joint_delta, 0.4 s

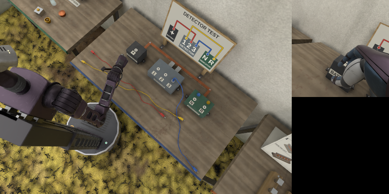R joints -6 10 4 117 18 -46 11, 487 -177 116, 46 25 -85, 89 -14 44, 15, tips 12 19 104, 13 59 105, 5 36 62, -8 33 56, -18 33 50. Torso joints 768. Base. Camera 24 -537 1204, 25 10 -96, 38 -92 1

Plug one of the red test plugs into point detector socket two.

R532461360443383482742501t500501500i500500500m500500500r500500499l501500499 B500500500
